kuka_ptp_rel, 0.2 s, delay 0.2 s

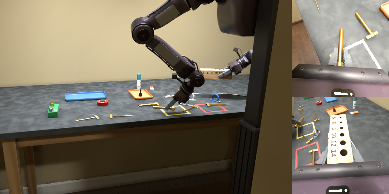R joints 29 59 -72 100 -18 12 -142, 434 -93 141, 29 80 -53, 94 -34 -1, 50. L joints 30 53 -104 109 -14 -89 -14, 252 290 36, 34 56 -76, 86 -51 1, 13. Torso joints 945. Base. Camera -1085 796 543, 91 -27 -31, -27 -96 2

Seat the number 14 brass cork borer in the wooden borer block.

R: PTP_REL {A1 -0.10, A2 -0.19, A3 -0.09, A4 -0.32, A5 0.13, A6 0.12, A7 -0.19}
R: GRIP(39.8)
L: PTP_REL {A1 13.10, A2 8.35, A3 -10.13, A4 7.31, A5 9.87, A6 12.83, A7 -4.57}
L: GRIP(0.0)
SET_torso({t1 2.0})
